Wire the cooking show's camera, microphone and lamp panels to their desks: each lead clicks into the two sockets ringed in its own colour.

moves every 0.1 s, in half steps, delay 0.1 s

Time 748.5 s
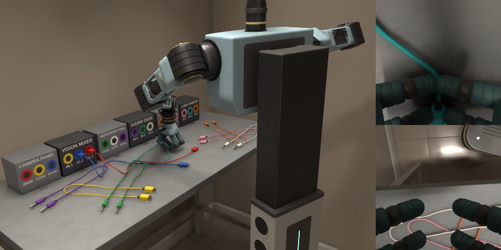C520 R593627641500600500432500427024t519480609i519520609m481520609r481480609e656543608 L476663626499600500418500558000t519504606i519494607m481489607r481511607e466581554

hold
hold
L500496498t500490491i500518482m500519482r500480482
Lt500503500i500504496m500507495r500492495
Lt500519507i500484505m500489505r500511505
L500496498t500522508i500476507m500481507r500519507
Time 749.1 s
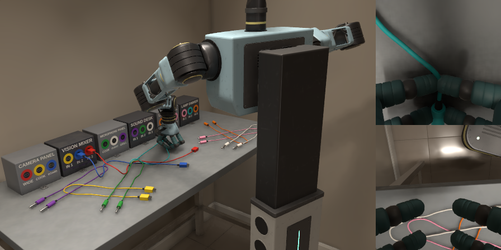C520 R593627641500600500432500427024t519480609i519520609m481520609r481480609e656543608 L476662626499600500418500558000t519506607i519494607m481488608r481512608e466581554

Lt500526507i500473506m500479506r500521506
Lt500514503i500483504m500486504r500515504
Lt500506500i500493501m500494501r500506501
Lt500501500m500499500r500501500
L500494496
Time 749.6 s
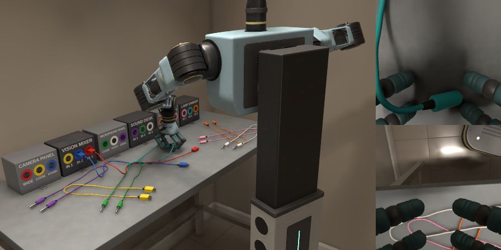C520 R593627641500600500432500427024t519480609i519520609m481520609r481480609e656543608 L476662626499600500418500558045t519531614i519469614m481470614r481531614e466581554

L500488496t500500499
L500482496t500499500i500501500
L500480496t500499500i500501500
L500480498t500501500i500501500
L500480498i500500499
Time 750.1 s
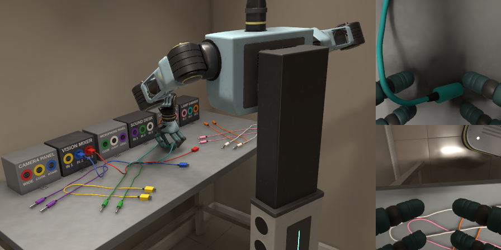C520 R593627641500600500432500427024t519480609i519520609m481520609r481480609e656543608 L476660626499600500418500558044t519530614i519470614m481470614r481530614e465580554

L500480498t500501500i500499500
L500480498
L500480496
L500476496
L500468496
